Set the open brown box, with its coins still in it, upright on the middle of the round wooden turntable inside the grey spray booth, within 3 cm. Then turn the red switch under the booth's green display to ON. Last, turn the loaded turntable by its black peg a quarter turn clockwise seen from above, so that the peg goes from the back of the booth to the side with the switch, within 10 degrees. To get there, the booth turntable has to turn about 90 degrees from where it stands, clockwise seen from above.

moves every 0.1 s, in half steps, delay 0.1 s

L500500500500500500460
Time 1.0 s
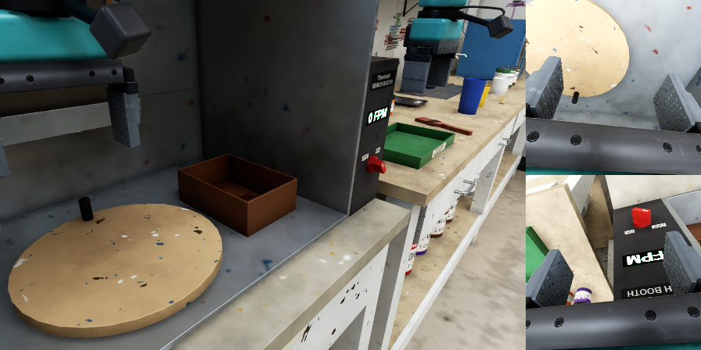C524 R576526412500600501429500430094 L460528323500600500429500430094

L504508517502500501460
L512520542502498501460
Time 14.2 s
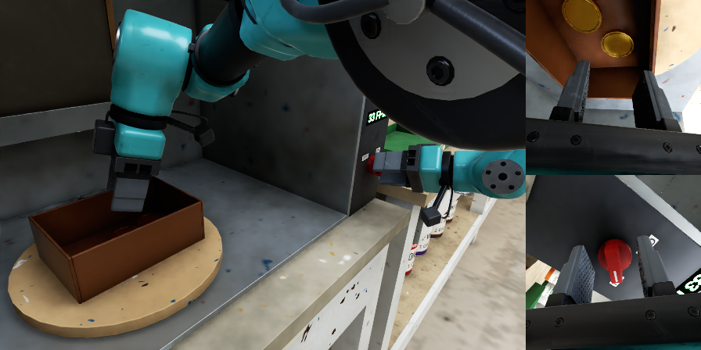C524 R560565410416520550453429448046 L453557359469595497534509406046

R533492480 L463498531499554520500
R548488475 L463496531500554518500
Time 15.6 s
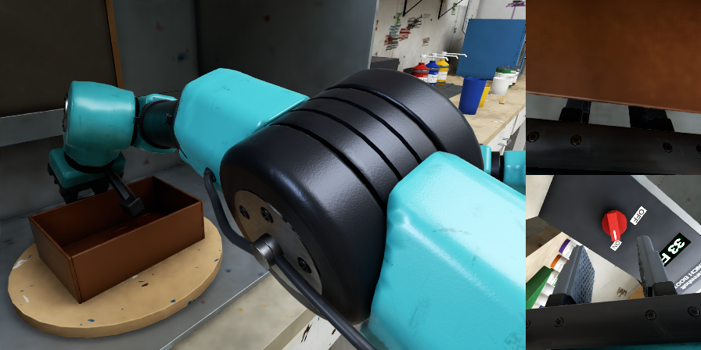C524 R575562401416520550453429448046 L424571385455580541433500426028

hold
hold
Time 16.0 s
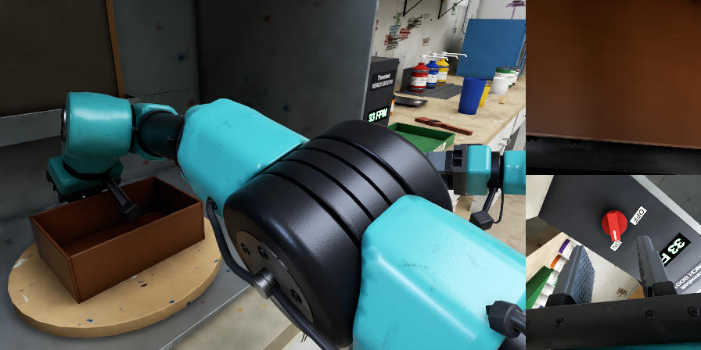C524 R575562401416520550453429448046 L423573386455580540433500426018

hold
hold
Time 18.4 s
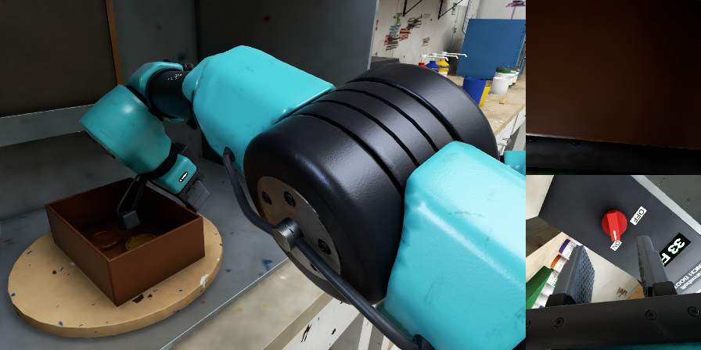C524 R575562401416520550453429448046 L474573389541580545426500568018

L497498497500498500513
hold
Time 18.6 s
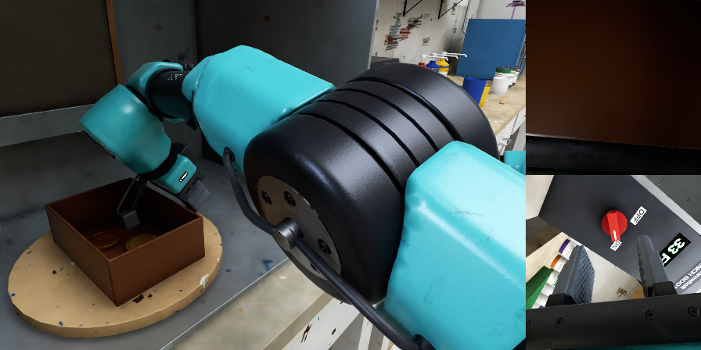C524 R575562401416520550453429448046 L474573389540580545426499567025

L500500497498500499500
L498500499498500499514
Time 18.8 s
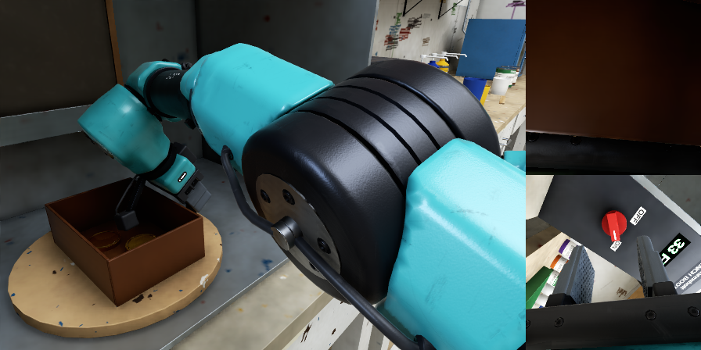C524 R575562401416520550453429448046 L474573389540580545426499567031

L492488493
L484466481500500500525
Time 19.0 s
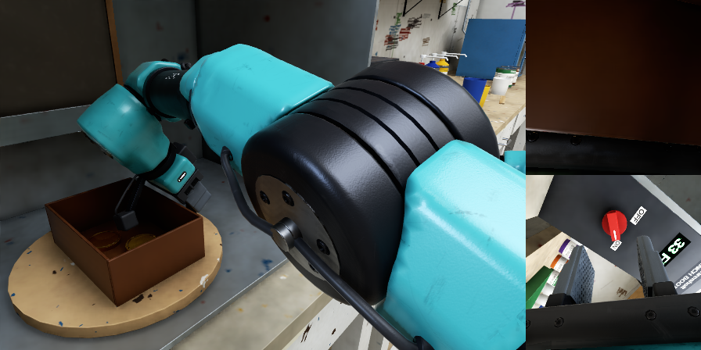C524 R575562401416520550453429448046 L474573389541580545426500567038

L474444469
L466432460
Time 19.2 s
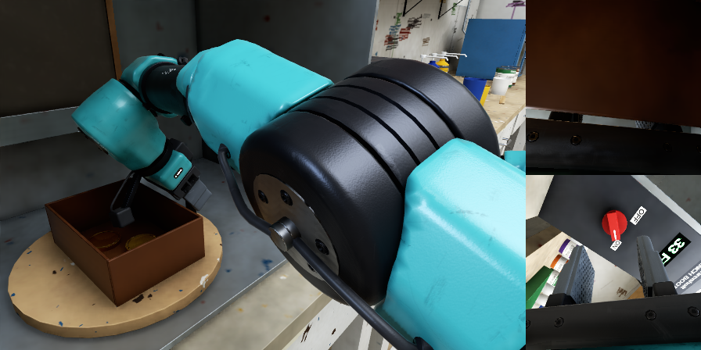C524 R575562401416520550453429448046 L472568386541580545426500567056

L474428454
L490426450
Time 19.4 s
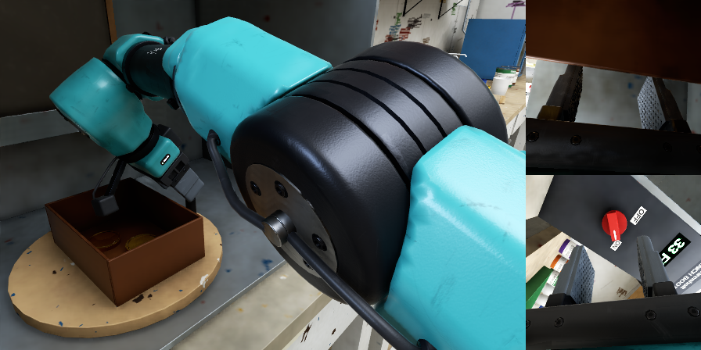C524 R575562401416520550453429448046 L468560381541580545426500567058

L517434449
L540444447
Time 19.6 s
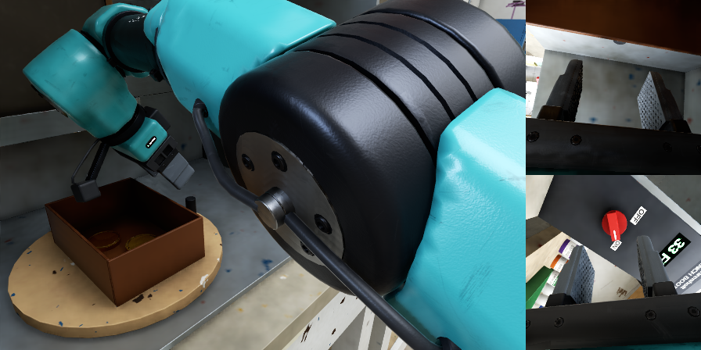C524 R575562401416520550453429448046 L467552376540580545426500567058

L553452448
L552460452
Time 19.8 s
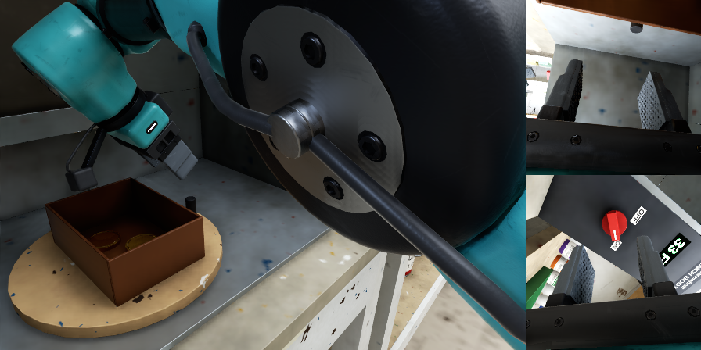C524 R575562401416520550453429448046 L473547370541580545426500567058

L537472466
L516488487
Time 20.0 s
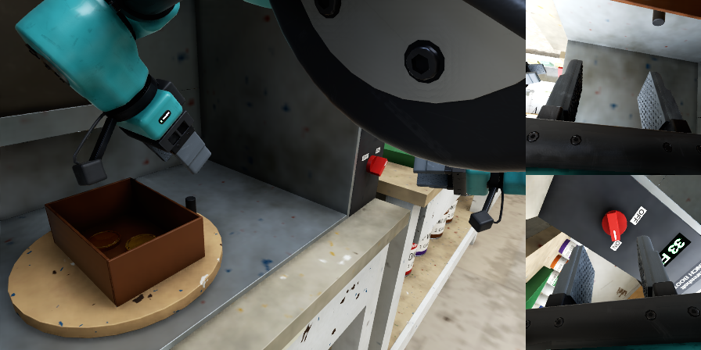C524 R575562401416519550453429448046 L478542365540580545426500567058

hold
hold
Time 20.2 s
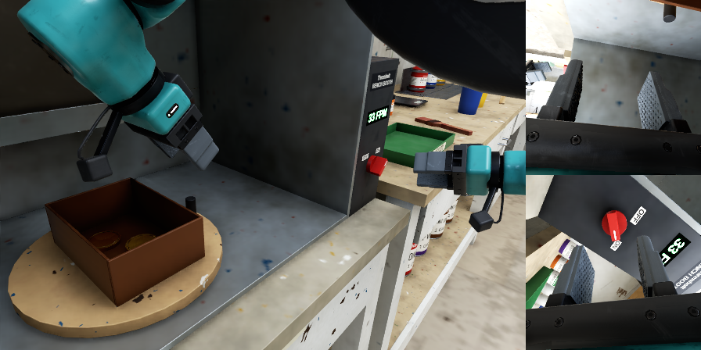C524 R575562401416520550453429448046 L479542364541580545426500567058

hold
hold
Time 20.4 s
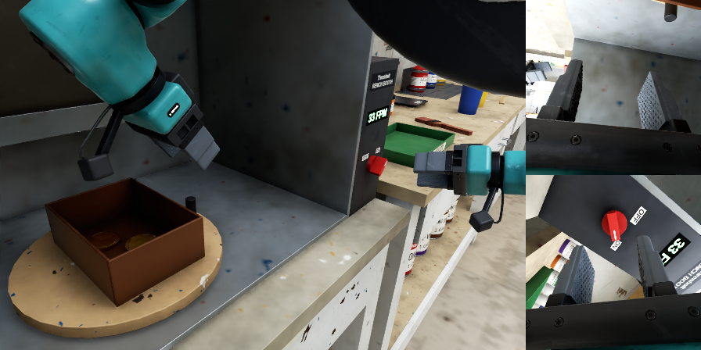C524 R575562401416520550453429448046 L479542364541580545426500567058

hold
hold
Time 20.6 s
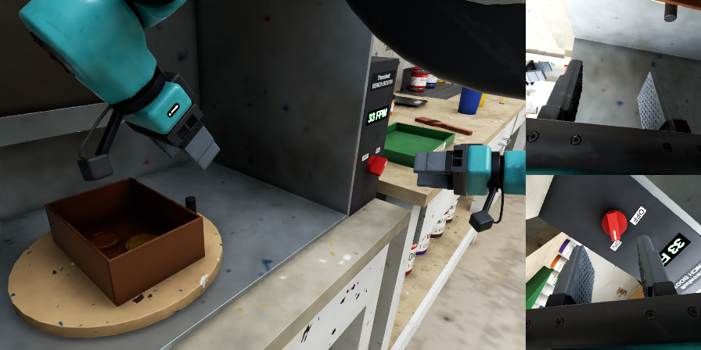C524 R575562401416520550453429448046 L479542364541580545426500567058

hold
hold
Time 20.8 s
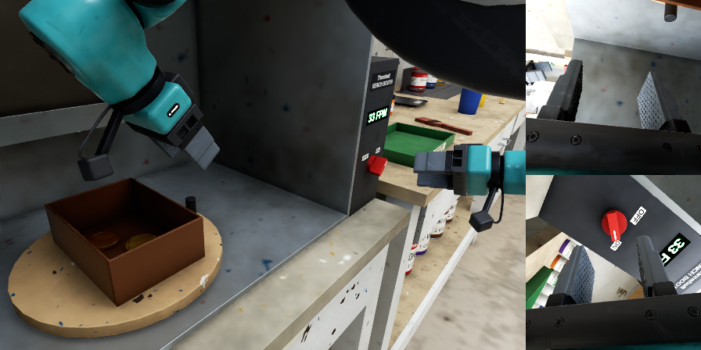C524 R575562401416520550453429448046 L479542364541580545426500567058

hold
hold
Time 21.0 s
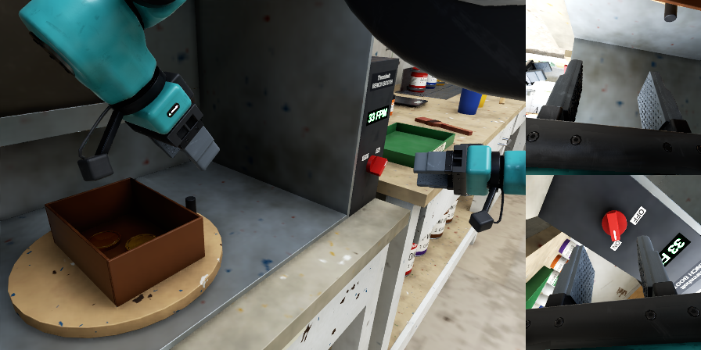C524 R575562401416520550453429448046 L479542364541580545426500567058

hold
hold
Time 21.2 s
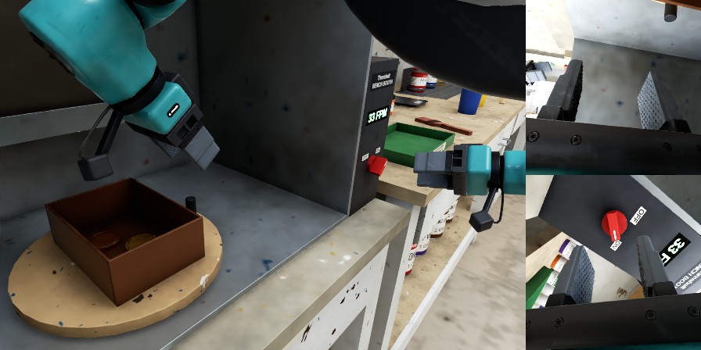C524 R575562401416520550453429448046 L479542364541580545426500567058

hold
hold
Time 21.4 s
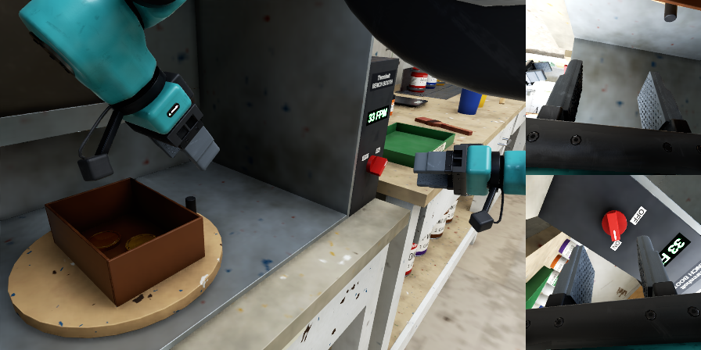C524 R575562401416520550453429448046 L479542364541580545426500567058

hold
hold
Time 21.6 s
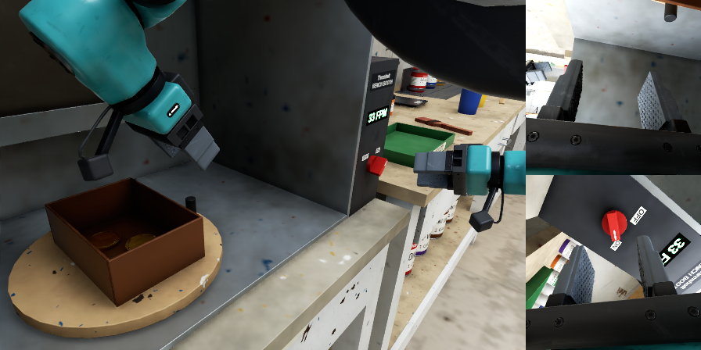C524 R575562401416520550453429448046 L479542364541580545426500567058

hold
hold
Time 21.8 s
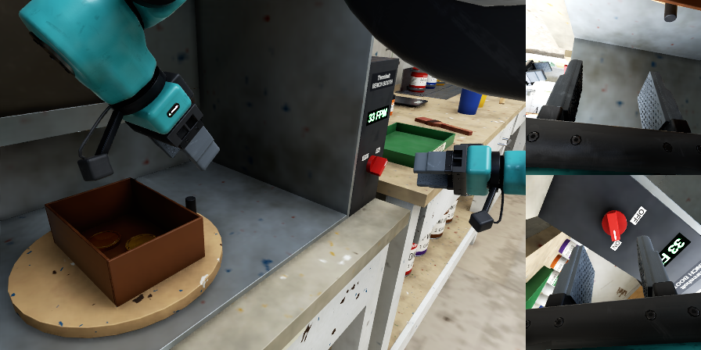C524 R575562401416520550453429448046 L479542364541580545426500567058

done
